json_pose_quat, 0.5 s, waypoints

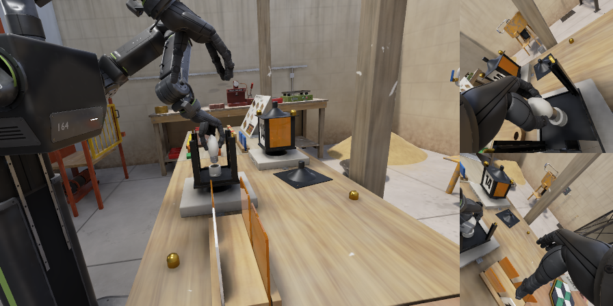R 462 -121 363, 0 0 -100, 90 43 0, 81, tips 13 -10 103, 18 89 104, 3 90 105, -11 90 102, -24 88 86. L 443 107 172, 0 0 -100, -84 -54 0, 28, tips 13 -17 104, 20 -58 105, 5 -58 105, -9 -35 47, -18 -35 43. Base. Camera 529 -568 339, -5 96 -28, 100 3 -8
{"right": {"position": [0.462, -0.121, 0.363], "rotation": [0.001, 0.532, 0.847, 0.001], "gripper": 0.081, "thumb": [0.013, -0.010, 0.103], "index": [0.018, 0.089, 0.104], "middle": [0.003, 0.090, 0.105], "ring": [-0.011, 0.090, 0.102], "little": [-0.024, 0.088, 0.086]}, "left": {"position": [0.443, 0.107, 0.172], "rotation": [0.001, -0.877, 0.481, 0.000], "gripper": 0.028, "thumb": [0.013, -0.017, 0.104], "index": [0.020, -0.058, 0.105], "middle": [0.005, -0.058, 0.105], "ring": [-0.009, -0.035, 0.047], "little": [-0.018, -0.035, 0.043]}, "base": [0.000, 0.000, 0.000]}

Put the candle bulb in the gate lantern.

{"left": {"position": [0.442, 0.108, 0.165], "gripper": 0.013, "thumb": [0.014, -0.032, 0.101], "index": [0.019, -0.051, 0.103], "middle": [0.005, -0.050, 0.102], "ring": [-0.008, -0.035, 0.047], "little": [-0.018, -0.034, 0.044]}}
